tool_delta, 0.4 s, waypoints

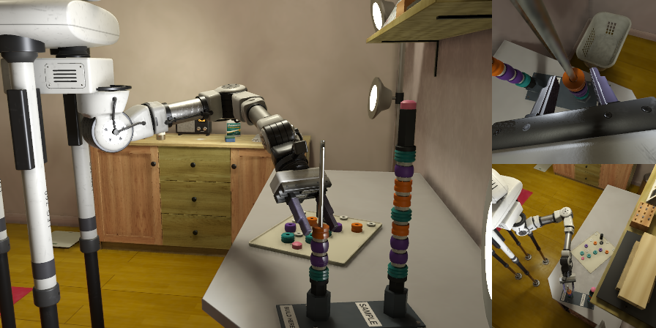R 138 306 858, 31 67 -67, -91 -1 -42, 49. Base. Camera 499, 0 21 98, 100 1 0

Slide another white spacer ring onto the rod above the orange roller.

R426473417509500492486 B500500500
